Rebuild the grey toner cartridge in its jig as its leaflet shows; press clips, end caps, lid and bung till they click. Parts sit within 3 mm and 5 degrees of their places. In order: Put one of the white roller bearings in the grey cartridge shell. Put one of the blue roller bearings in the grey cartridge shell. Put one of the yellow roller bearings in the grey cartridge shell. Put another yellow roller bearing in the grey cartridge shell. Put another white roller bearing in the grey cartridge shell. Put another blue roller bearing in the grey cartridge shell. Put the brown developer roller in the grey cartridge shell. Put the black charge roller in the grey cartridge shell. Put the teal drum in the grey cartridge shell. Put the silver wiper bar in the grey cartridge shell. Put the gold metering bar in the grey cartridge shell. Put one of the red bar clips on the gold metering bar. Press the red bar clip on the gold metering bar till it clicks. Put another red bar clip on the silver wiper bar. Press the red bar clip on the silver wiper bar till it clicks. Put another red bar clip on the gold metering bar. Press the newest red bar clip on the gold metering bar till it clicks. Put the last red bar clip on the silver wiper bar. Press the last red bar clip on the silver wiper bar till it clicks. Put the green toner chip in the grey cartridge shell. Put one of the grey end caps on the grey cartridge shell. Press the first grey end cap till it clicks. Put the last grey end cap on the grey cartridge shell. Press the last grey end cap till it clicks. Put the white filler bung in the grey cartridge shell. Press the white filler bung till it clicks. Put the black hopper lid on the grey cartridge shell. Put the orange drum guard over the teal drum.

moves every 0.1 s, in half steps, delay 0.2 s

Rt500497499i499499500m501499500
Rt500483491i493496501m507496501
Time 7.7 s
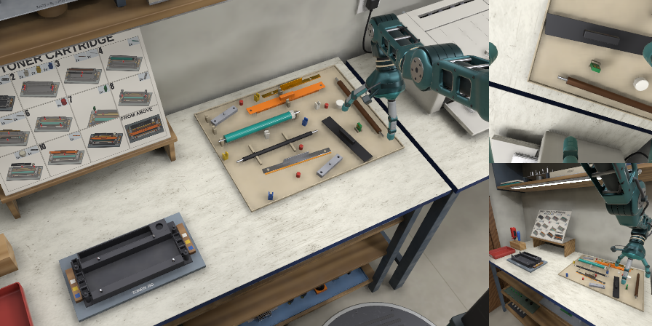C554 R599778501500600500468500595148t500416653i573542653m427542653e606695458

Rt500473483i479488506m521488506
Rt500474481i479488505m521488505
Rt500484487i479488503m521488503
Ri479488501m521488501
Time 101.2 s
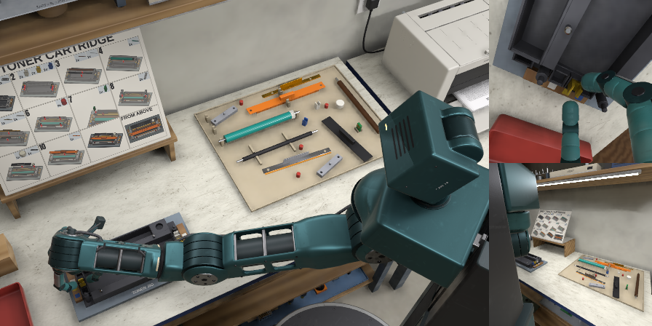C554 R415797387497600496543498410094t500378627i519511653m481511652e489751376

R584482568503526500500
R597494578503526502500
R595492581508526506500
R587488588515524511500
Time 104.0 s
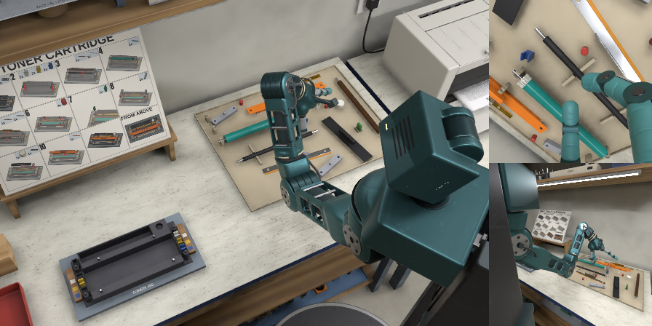C554 R548787501510599510425514435093t500378627i519511653m481511652e545782439

R552508609502510501500
R551520604504508501500
R546532593504506498500
R530540564503504500500
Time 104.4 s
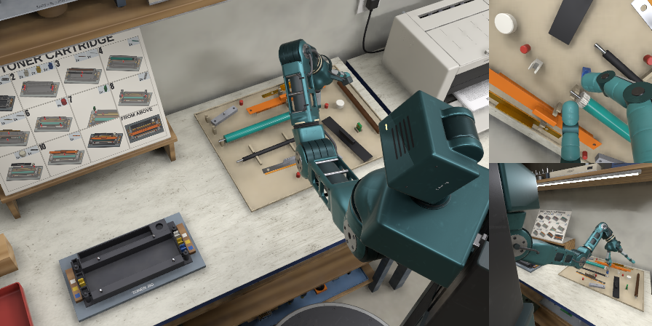C554 R561789524510599505419511443093t500378627i519511653m481511652e553767453

R514538532
R502524511
R498508503503500500500
hold
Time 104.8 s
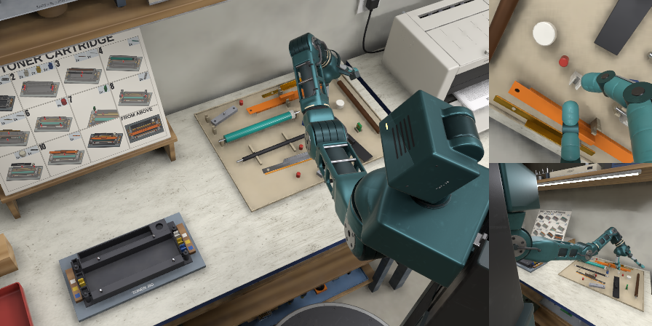C554 R567796535510599505417511445093t500378627i519511653m481511652e557756459

R497500500
hold
hold
R496510502501508498500
R495522504501514498500
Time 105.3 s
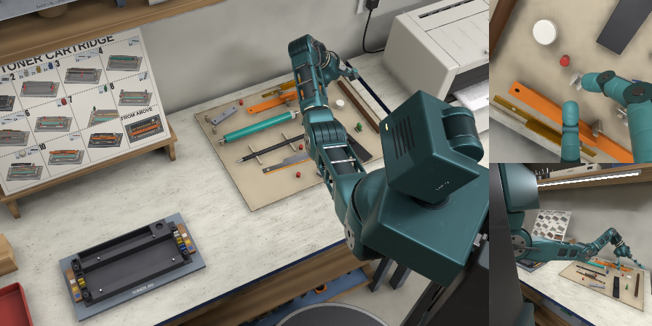C554 R567797535510599506417512446093t500378627i519511653m481511652e557757459

R496528502500512500500
R499528502500506500500
R500524500
R500516500
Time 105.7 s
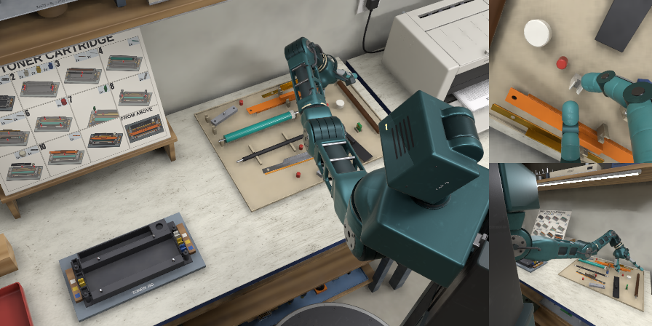C554 R566802536511599506413512452093t500378627i519511653m481511652e556754459

R500510500
hold
hold
hold
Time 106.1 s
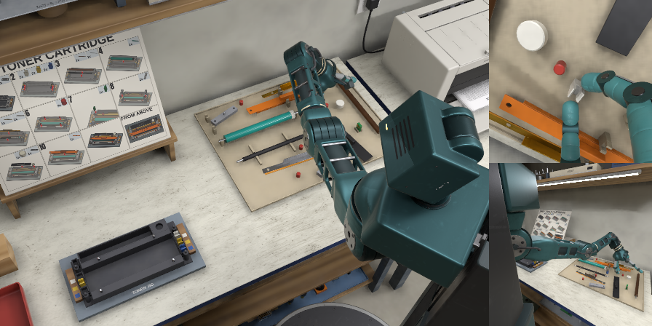C554 R566805536511599506413513452093t500378627i519511653m481511652e556754459

Ri494496500m507496500
hold
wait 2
Ri498499499
Ri497498499m502499500
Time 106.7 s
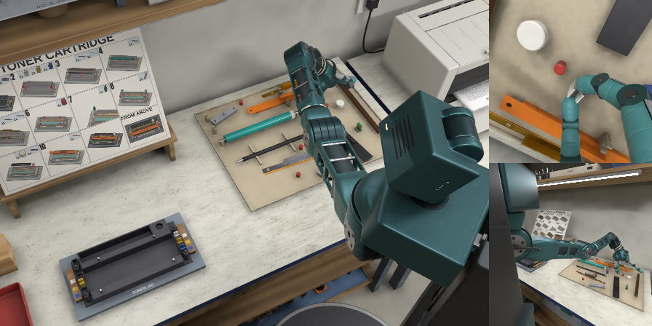C554 R566805536511599506413513452086t500378627i514508653m486508653e556754459

Ri496498498m503498499
Ri495497498m504498499
Rm504497498
Rm505497497
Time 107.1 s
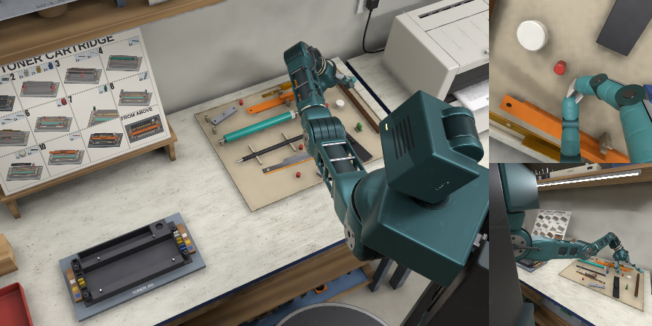C554 R566805536511599506413513452084t500378627i513507653m487507653e556754459

hold
hold
R498486499
R500468497
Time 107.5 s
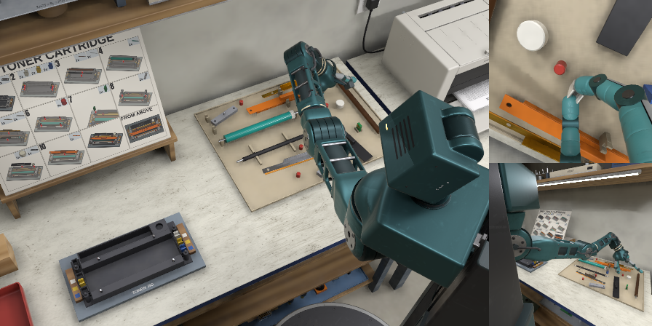C554 R566805536511599506413513452083t500378627i512507653m488507653e556754459

R496442492500498500500
R489422482502496501500
R475430460502492501500
R465450435500490500500
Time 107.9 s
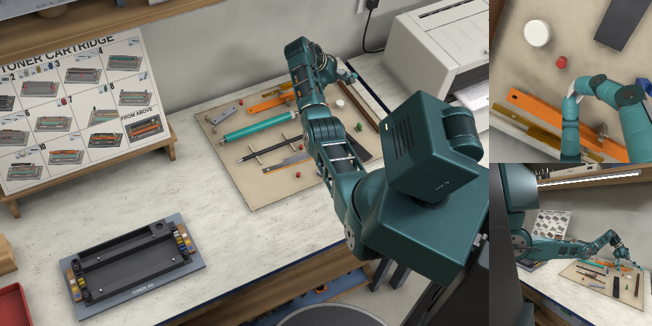C554 R566798535511599506413513452083t500378627i512507653m488507652e556754459

R457468417500486500500
R453482402502484501500
R449492389504480501500
R443494387508474499500
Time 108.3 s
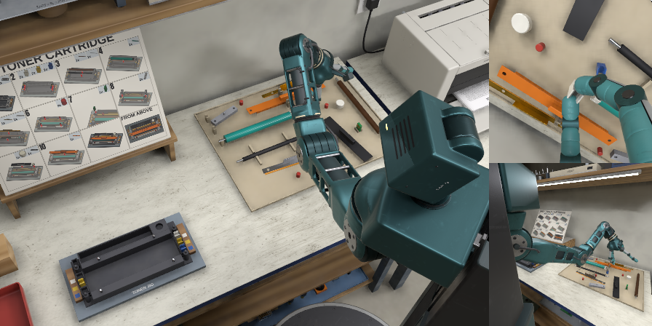C554 R559786523510599509417513446083t500378627i512507653m488507652e552765454

R437492393514468495500
R429488397519466494500
R421488401518468496500
R415490406515470496500
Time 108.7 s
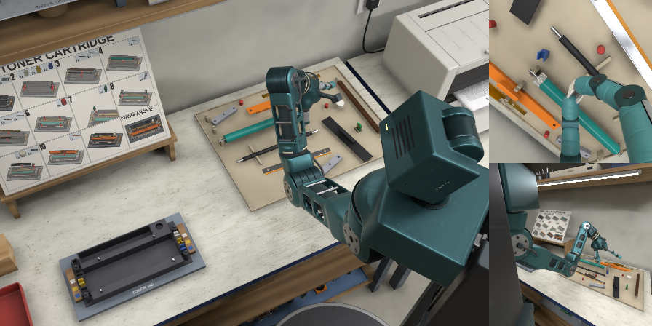C554 R548785504508598517426518435083t500378627i512507653m488507652e545782439

R410494413513472499500
R405496416510474500500
R403498420506474502500
R400502423505474504500
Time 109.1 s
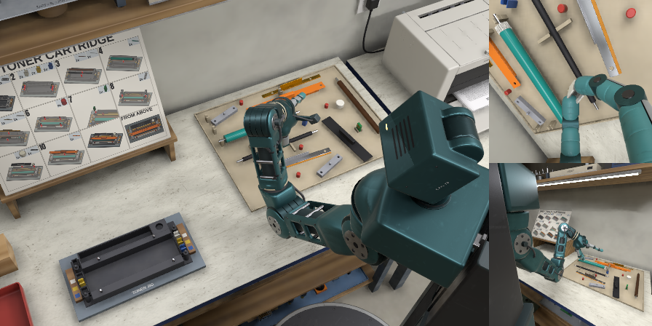C554 R528782482505594533446531422083t500378627i512507653m488507652e536790424

R398504426502476504500
R400504427499478504500
R400506427498476506500
R401508428495476506500
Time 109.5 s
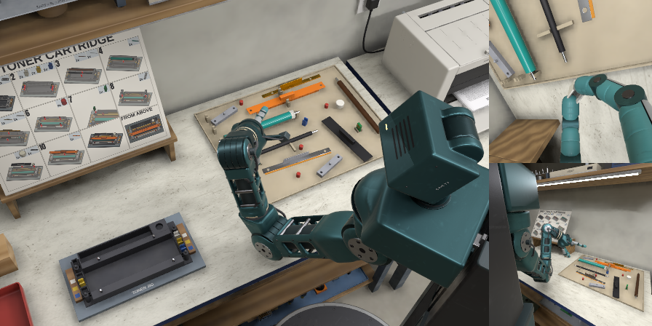C554 R507782466497592538460534415083t500378627i512507653m488507652e527792411

R401508428495478506500
R401510428493478507500
R402512427491478506500
R405512424489478505500
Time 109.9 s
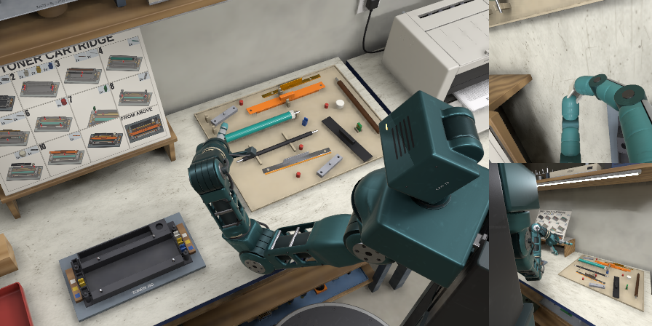C554 R485783451487593535474531409083t500378627i512507653m488507652e520791401

R407512420489478502500
R408512419486480499500
R412512417484480498500
R415512413482478497500
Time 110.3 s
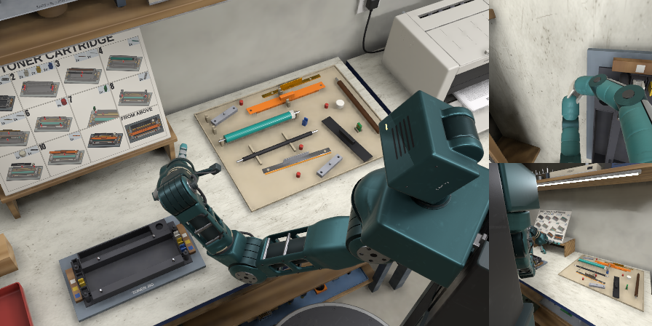C554 R463786435480595526489524404083t500378627i512507653m488507652e513787393

R412508417487476498500
R406498425492472501500
R400492430496468505500
R400490430497466508500
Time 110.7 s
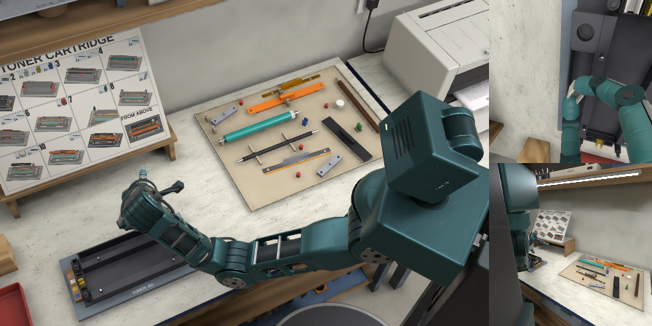C554 R446788419480597513502514401083t500378627i512507653m488507652e504779387

R407498427497468508500
R415516426497468508500
R434532437498474506500
R461540462498484506500
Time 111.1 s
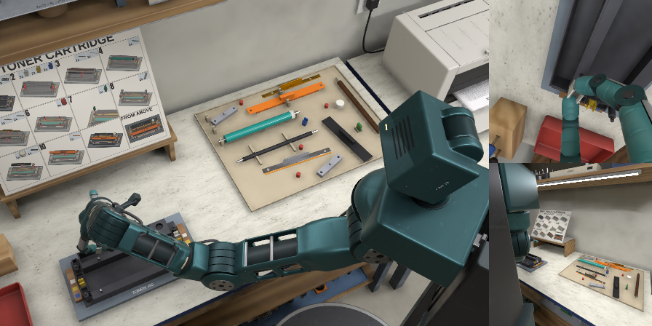C554 R422788401475597504527511404083t500378627i512507653m488507652e497769381

R483532485499492504500
R497518498
hold
hold
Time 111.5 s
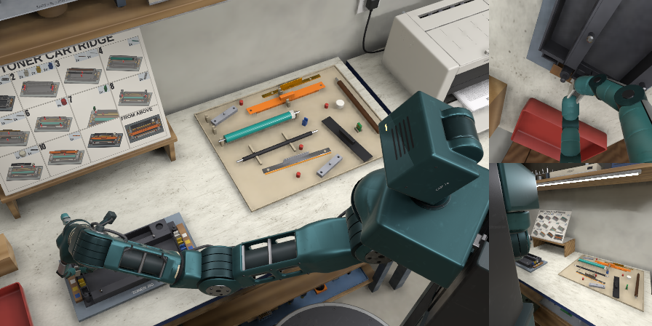C554 R413795392473596500539511409083t500378627i512507653m488507652e496768378

hold
hold
R500500503
hold
hold
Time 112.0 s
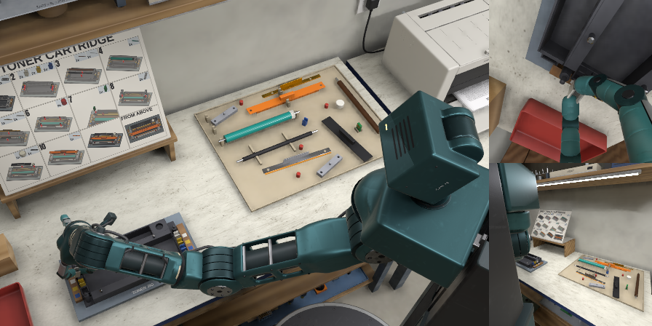C554 R413795392472596500540511409083t500378627i512507653m488507652e496768378

hold
R500506500505496494500
R500512500509492487500
R500512497507494490500
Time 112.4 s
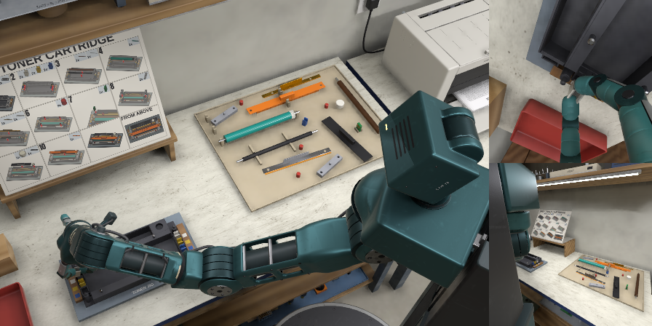C554 R413795392472596500540511409083t500378627i512507653m488507652e496768378

R501508498
R503504502
R505502504500500500500
R503502502501500498500
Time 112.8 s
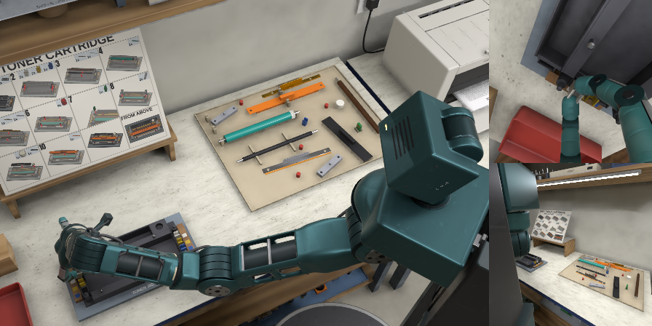C554 R413798392478598503544513411083t500378627i512507653m488507652e495766377

R498504499504500495500
R494506495508500486500
R491508496511500478500
R491508496511500478500
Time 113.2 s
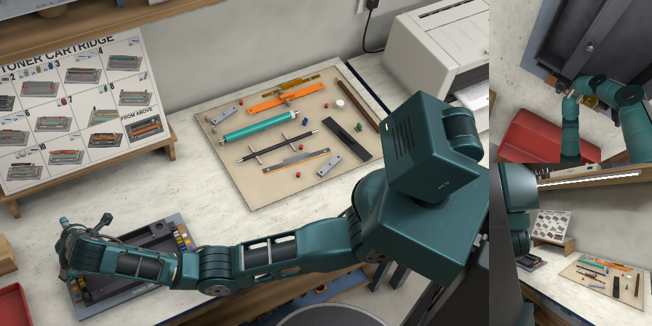C554 R413798392479598504544513411083t500378627i512507653m488507652e495766377

R492508497511500481500
hold
R501502498502500497500i501500500m499500501
hold
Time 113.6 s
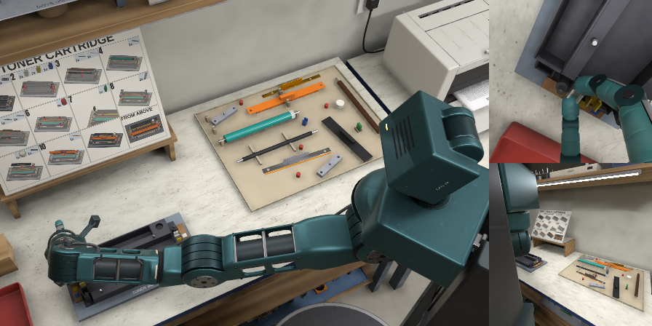C554 R412800391496599512546513412083t500378627i512507653m488507652e489749374

hold
R500504500i499499499
Ri497498498
Ri496498498m499501501
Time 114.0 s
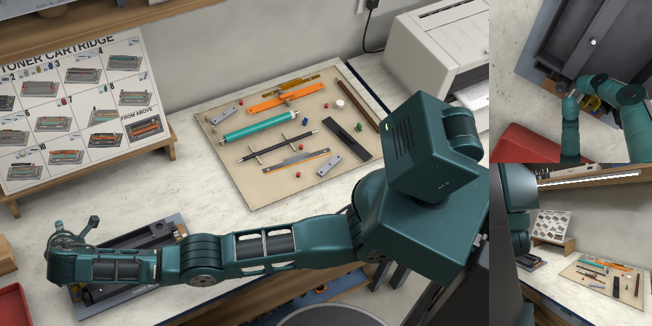C554 R412800391496599512546513412084t500378627i514508653m488507653e488747374

Ri495497498
Ri495497498m498501500
Ri494497498
Rt500504504i502501499m493504500
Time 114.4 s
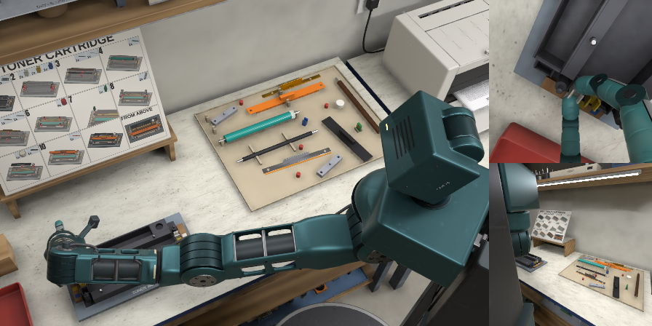C554 R412800391496599512546513412083t500378627i512507652m488507653e488747374

Rt500499500i507504499m489506501
Ri509505499m489506500
Rt500498498i509505499m496502500
Ri504502501m503498500
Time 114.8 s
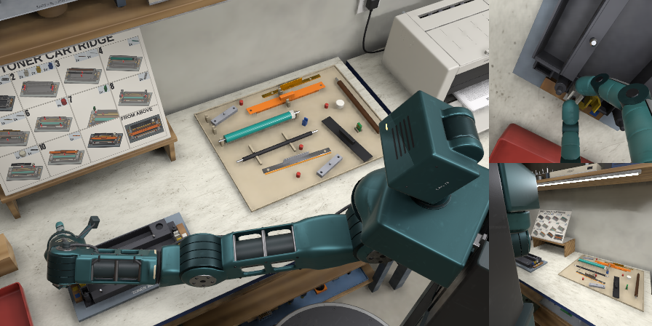C554 R412800391496599512546513412091t500379628i515508651m480511653e488748374

Ri499499501m505497500
Rt500501501i497498502
hold
Rm501499500
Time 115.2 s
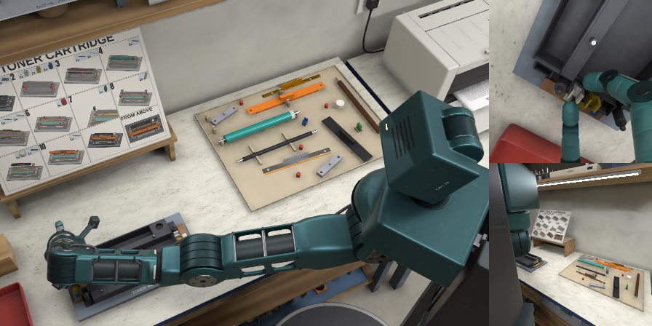C554 R412800391496599512546513412094t500378627i520511652m481511653e488748374

hold
Rt500499499
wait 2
R500488500t500501500
R502474504t500501501
R514456515500504500500t500500499
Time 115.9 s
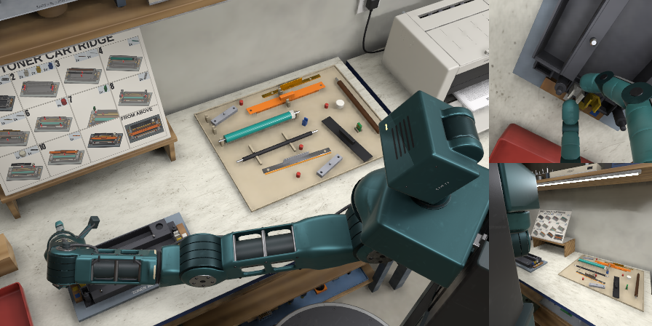C554 R412800391496599512546513412091t500378627i517510653m483510652e488748374

R534448532498510499500t500497497
R559460548498516499500
R581480559498520499500
R597492560497524498500
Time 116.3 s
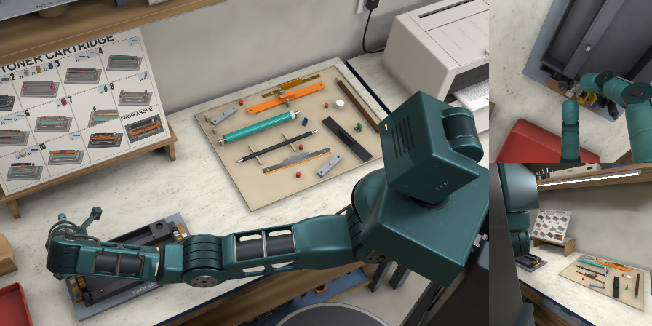C554 R415792395496599512543512411089t500381630i517510653m483510652e489752375

R607494560497526498500
R608492566502524501500
R598486576509518509500
R591482586512514511500
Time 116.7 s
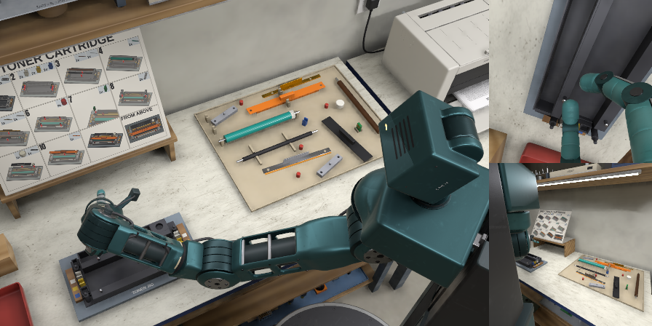C554 R432789405498599511530511405091t500378627i517510653m483510652e497769382

R590482590516514509500
R591484589515514506500
R594486585515514503500
R596488582512516501500
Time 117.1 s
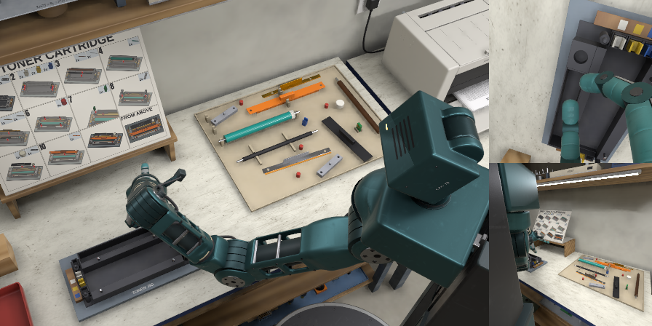C554 R455785423491598519515520403091t500378627i517510653m483510652e506781389

R596490582510518500500
R599492582508518499500
R599494582507518497500
R597496580505518496500
